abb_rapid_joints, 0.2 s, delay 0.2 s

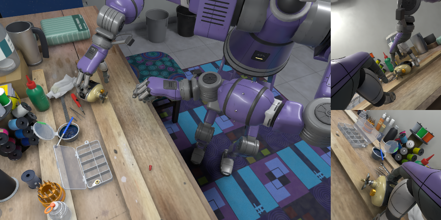R joints -46 59 75 123 64 -49 28, 362 -509 42, 6 -2 -100, 95 -30 6, 82, tips 15 0 125, 23 93 125, 6 100 126, -10 40 66. L joints 110 -5 -104 102 -7 -39 93, 366 -338 57, 15 -63 -77, -34 70 -63, 13, tips 18 -28 124, 15 -68 126, 6 -43 75, -10 -40 66. Torso joints 265. Camera 821 -125 579, -63 -18 -75, -34 94 6
T_ROB_R: MoveAbsJ [-45.6,58.7,75.3,123.3,64.5,-48.6,27.7], vmax, fine, tool0;
T_ROB_R: g_MoveTo 81.6;
T_ROB_R: Set_thumb [15.0,0.0,124.7];
T_ROB_R: Set_index [23.4,93.4,125.5];
T_ROB_R: Set_middle [6.4,99.7,125.5];
T_ROB_R: Set_ring [-9.8,40.1,65.6];
T_ROB_L: MoveAbsJ [110.0,-4.9,-103.8,102.0,-7.5,-39.0,92.9], vmax, fine, tool0;
T_ROB_L: g_MoveTo 13.0;
T_ROB_L: Set_thumb [17.9,-27.5,124.5];
T_ROB_L: Set_index [15.2,-68.4,125.7];
T_ROB_L: Set_middle [6.1,-42.5,74.6];
T_ROB_L: Set_ring [-9.9,-40.5,65.9];
Set_torso [264.8];

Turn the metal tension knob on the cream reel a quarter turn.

T_ROB_R: MoveAbsJ [-45.6,58.7,75.3,123.4,64.5,-48.5,27.7], vmax, fine, tool0;
T_ROB_R: g_MoveTo 81.0;
T_ROB_R: Set_thumb [15.0,0.1,124.7];
T_ROB_R: Set_index [21.3,93.8,125.2];
T_ROB_R: Set_middle [8.4,97.6,124.7];
T_ROB_R: Set_ring [-9.9,40.9,65.0];
T_ROB_L: g_MoveTo 29.1;
T_ROB_L: Set_thumb [55.5,-102.8,75.2];
T_ROB_L: Set_index [24.7,-138.6,102.1];
T_ROB_L: Set_middle [3.9,-147.7,108.0];
T_ROB_L: Set_ring [-17.1,-140.9,102.3];
